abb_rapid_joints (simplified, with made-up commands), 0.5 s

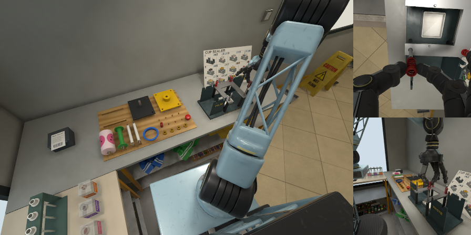R joints 45 36 -2 88 3 55 -53, 574 -529 258, 2 1 -100, 100 8 2, 13, tips 0 -20 175, 30 100 174, 0 16 178, -30 96 176. Torso joints 545. Base. Head -19 53. Camera 10 179 888, 57 -20 -80, -33 -94 0
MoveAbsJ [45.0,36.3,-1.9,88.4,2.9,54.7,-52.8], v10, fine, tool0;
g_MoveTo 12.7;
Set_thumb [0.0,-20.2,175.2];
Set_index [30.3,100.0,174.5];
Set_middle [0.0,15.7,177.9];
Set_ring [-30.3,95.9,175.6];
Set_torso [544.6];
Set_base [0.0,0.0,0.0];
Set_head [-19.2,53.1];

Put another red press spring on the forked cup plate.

MoveAbsJ [45.0,36.8,-1.8,88.6,2.9,54.0,-52.9], v20, fine, tool0;
g_MoveTo 0.0;
Set_thumb [0.0,-7.8,170.5];
Set_index [30.3,100.5,174.2];
Set_middle [0.0,-4.2,169.6];
Set_ring [-30.3,95.5,175.8];
